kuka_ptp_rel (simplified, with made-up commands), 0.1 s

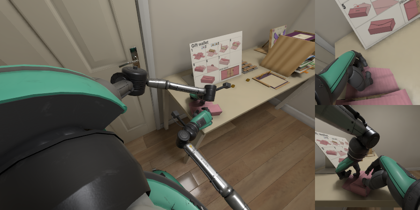R joints 35 -1 -80 80 -54 -77 134, 490 163 53, 74 41 -53, 67 -55 50, 6, tips 15 32 124, 16 62 126, 6 44 75, -9 40 66, -22 39 60. L joints 70 37 -87 84 29 -80 123, 601 216 0, 23 -10 -97, -50 -87 -3, 8, tips 18 -32 106, 18 -65 109, 6 -43 74, -10 -40 66, -22 -39 60. Torso joints 265. Base. Head 45 45. Camera 100 57 515, 43 50 -75, 70 -71 -7

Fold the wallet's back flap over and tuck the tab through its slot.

R: GRIP(13.6)
L: PTP_REL {A1 0.02, A2 -0.47, A3 -0.34, A4 -0.04, A5 -0.87, A6 -0.92, A7 0.46}
L: GRIP(5.7)
L: SET_index({index_x 0.2, index_y 1.5, index_z -0.4})
